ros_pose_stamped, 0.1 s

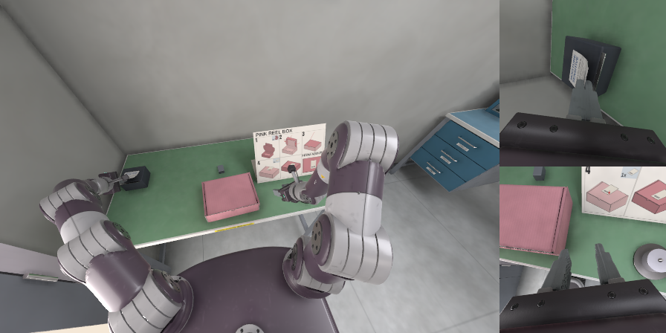R 383 -233 183, 59 20 -79, 33 -94 1, 40. L 639 518 129, 71 0 -70, -70 0 -71, 0. Base. Head -12 50. Camera 18 -14 827, 63 -14 -77, -21 -98 0
right_pose: {position: {x: 0.3826, y: -0.2334, z: 0.1834}, orientation: {x: -0.931, y: -0.159, z: -0.324, w: 0.052}}
right_gripper: {position: 0.0400}
left_pose: {position: {x: 0.6389, y: 0.5179, z: 0.1293}, orientation: {x: -0.651, y: 0.653, z: -0.271, w: 0.275}}
left_gripper: {position: 0.0003}
base: {forward: 0.0000, left: 0.0000, turn_left: 0.000}
head: {pan: -0.210, tilt: 0.872}

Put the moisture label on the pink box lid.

right_pose: {position: {x: 0.3822, y: -0.2340, z: 0.1832}, orientation: {x: -0.931, y: -0.159, z: -0.324, w: 0.053}}
left_pose: {position: {x: 0.6383, y: 0.5163, z: 0.1593}, orientation: {x: -0.652, y: 0.654, z: -0.270, w: 0.273}}
left_gripper: {position: 0.0000}
base: {forward: 0.0000, left: -0.0001, turn_left: 0.000}
head: {pan: -0.208, tilt: 0.873}
